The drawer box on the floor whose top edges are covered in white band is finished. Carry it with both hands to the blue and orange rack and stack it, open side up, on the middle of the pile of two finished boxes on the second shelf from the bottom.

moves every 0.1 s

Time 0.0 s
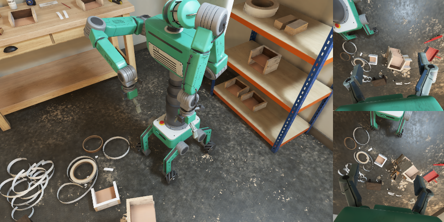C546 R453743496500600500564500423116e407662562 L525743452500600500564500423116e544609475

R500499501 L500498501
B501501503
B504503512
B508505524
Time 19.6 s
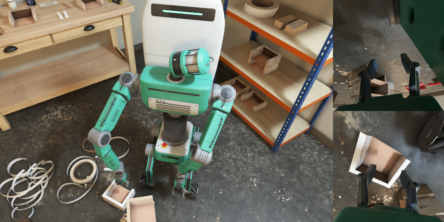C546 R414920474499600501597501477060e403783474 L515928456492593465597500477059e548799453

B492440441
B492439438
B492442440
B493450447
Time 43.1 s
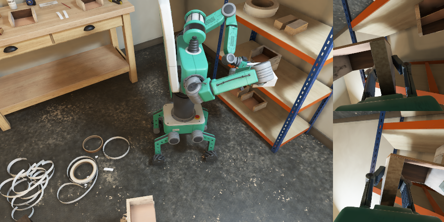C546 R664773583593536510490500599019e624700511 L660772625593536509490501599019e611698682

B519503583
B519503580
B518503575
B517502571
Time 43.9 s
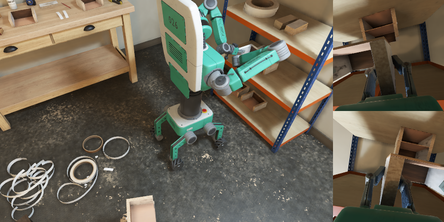C546 R669773639582536545452500588019e662700559 L649772676582536544452501588019e581698711

B510501541
L499497499501500500500 B508501534
B506501526
B504500519
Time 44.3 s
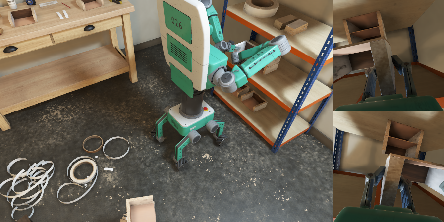C546 R667773652577536552444500583019e668700573 L644772687578536552444500583019e572698715

B503500511
hold
hold
hold
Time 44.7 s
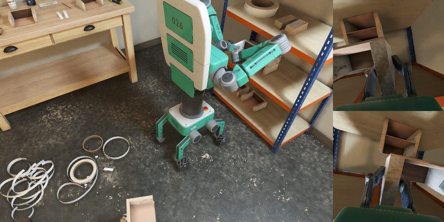C546 R667773654577535553443500582019e669700576 L643772688577535553443500582019e570698716

R500498499500500499500
R500498499
hold
L499498499
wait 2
R509498504 L509497504500500501500
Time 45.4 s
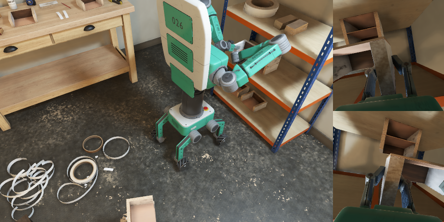C546 R667773654577535553443500582019e669700576 L644772688577536553443500582019e571698716

R520498509500501499500 L521498509500501501500
R531499514500502499500 L534498515501502500500
R537499516501503499500 L540499519501503499500
R541500518501504499500e506512499 L545500521501504499500e507514503
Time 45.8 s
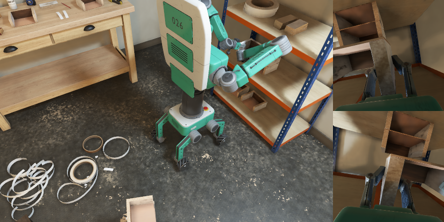C546 R681774660579535551445500584019e670701574 L658772695579536551446500584019e571699717

R543501519501503499500 L547501521501503499500
R545504520501502499500 L547503521
R546504520 L547504521
R544505519 L544506520
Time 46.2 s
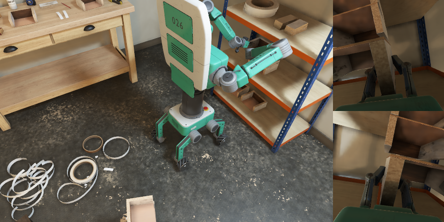C546 R700776668580534550447500585019e672706574 L678774704580535549448500585019e576705715

R540506518e505519506 L541506518e518525494
R533506515 L534506515e516524494
R526505512 L527505512e514519493
R518503508 L518503508e511514494
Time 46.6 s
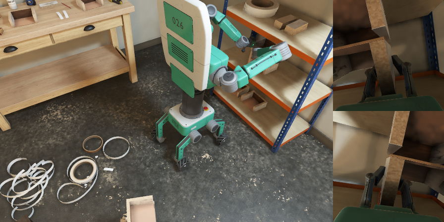C546 R714780674580534550447500585019e674712576 L692778710580535549448500585019e582713713

R511501505 L511501505e508510495
R504500502 Le505507497
L500498501
L499497500
R499497500
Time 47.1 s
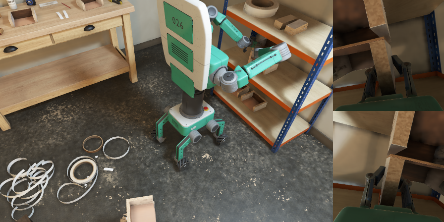C546 R716780675580534550447500585019e674714577 L694778711580535549448500585019e584715712

hold
R499499500500500499500 L498499499
R498501499 L498501499501500499500
R498502499501500498500 L498503499
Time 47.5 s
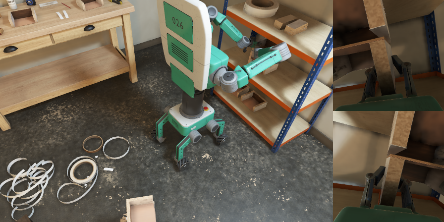C546 R716781675580534550447500585019e674714578 L694779711580535549447500585019e584716712

R498503500 L497503500501500499500
R498502500 L497503500
R499502500 L498502499
L499501499
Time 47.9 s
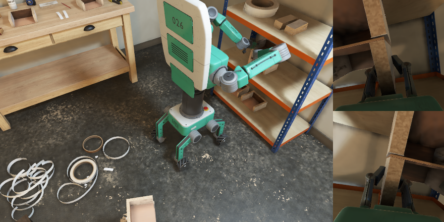C546 R716783675580532550447500585019e674716578 L694781711580534550447500585019e584717712

hold
hold
hold
R499499500500500500531 L499499500501500498531
hold
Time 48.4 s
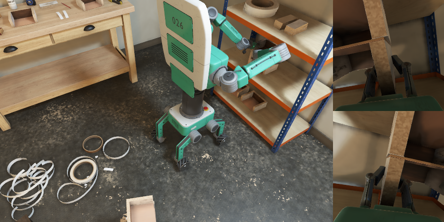C546 R716783675580532550447500585019e674716578 L694781711580533550447500585019e584718712

hold
hold
R499498499 L499498499
hold
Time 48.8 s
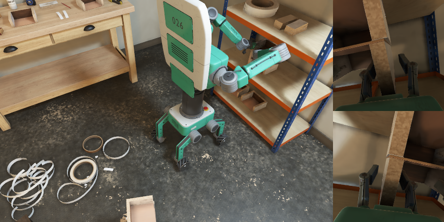C546 R716783675580532550447500585050e674716578 L694782711580532550447500585050e584718712

hold
hold
R495498497500500500504 L495498497500500500504
R486497491 L486497491
R476495484500500500510 L475495485500500500510
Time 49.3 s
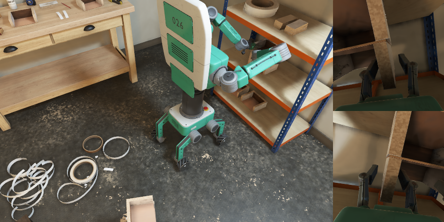C546 R712783673580533550447500585058e674715578 L690781708581532550447500585052e584717712

R467494479 L467494479
R462493475500500500508e501491491 L461493476500500500510
R458494473e501492491 L458494473
R456493471500500499508e499491494 L456493471500500500508
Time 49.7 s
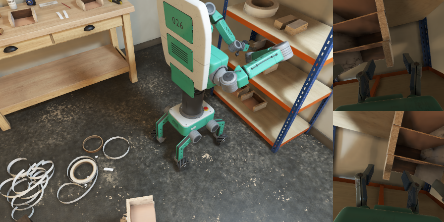C546 R696781663580532550447500585072e674710573 L674779698581532549448500585072e579710714

R455493471e497491497 L455493471
R457493473500501500507e497492499 L457493473500499500506
R461494475e497495501 L461494475
R467495479500500500503 L468495479500499500504
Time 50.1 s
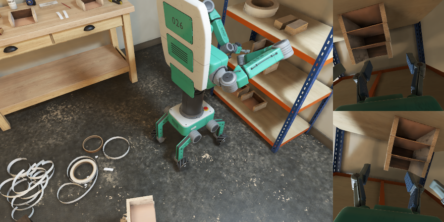C546 R679779652580532550447500585084e673706572 L657777688581532550448500585084e577705714

R474496484 L475496483
R483497490 L483497489500500500500
R492498495500501500500
L498499499
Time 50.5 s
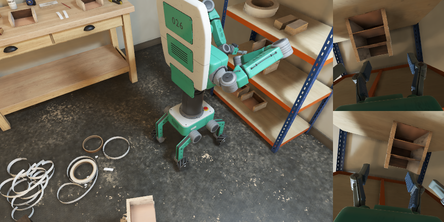C546 R673778648580532550447500585085e672705573 L652776684581532550447500585085e577703713

hold
hold
hold
hold
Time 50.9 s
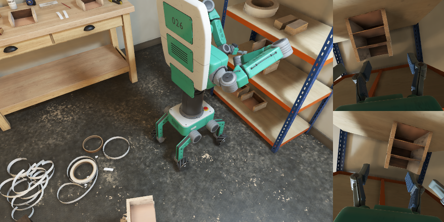C546 R673778648580532550447500585085e672705573 L652776684581532550447500585085e577703713

R499499500
hold
hold
hold
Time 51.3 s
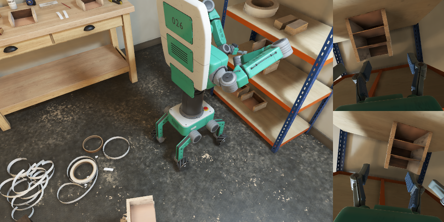C546 R673778648580532550447500585085e672705573 L652776684581532550447500585085e577703713

done
